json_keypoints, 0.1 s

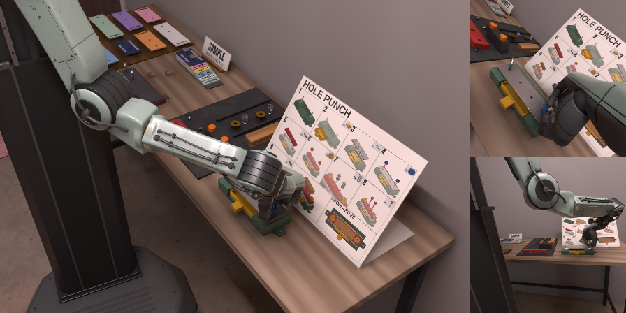R 336 417 41, -5 -2 -100, -54 84 1, 7, tips 22 36 129, 24 72 131, 8 54 78, -14 51 70. Base. Camera 1073 6 921, -70 30 -65, 39 92 0
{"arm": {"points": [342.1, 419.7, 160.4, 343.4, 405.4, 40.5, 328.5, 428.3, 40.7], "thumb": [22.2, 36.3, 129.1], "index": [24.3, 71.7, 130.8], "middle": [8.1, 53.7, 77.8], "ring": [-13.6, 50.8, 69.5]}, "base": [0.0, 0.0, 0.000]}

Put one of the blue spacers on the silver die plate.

{"arm": {"points": [342.1, 420.3, 153.2, 341.4, 408.5, 33.4, 330.6, 425.3, 33.5], "thumb": [22.4, 39.2, 127.0], "index": [24.2, 68.3, 129.5], "middle": [8.1, 53.3, 78.1], "ring": [-13.6, 50.4, 69.7]}}
